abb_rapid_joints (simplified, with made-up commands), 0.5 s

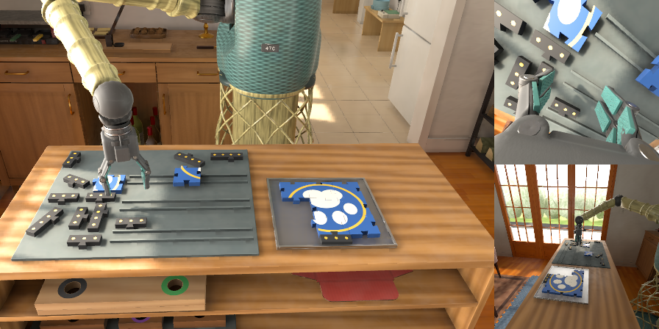R joints 114 51 48 97 -77 -66 16, 773 -364 80, 1 1 -100, -37 93 0, 83. Torso joints 682. Base. Camera 1680 -42 725, -85 -1 -53, -3 100 2
MoveAbsJ [113.7,50.9,48.3,96.9,-76.9,-65.7,16.0], v10, fine, tool0;
g_MoveTo 82.5;
Set_torso [681.9];
Set_base [0.0,0.0,0.0];

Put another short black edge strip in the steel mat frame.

MoveAbsJ [113.7,55.0,45.9,94.4,-77.1,-65.3,23.3], v150, fine, tool0;
Set_base [-0.1,0.0,0.0];
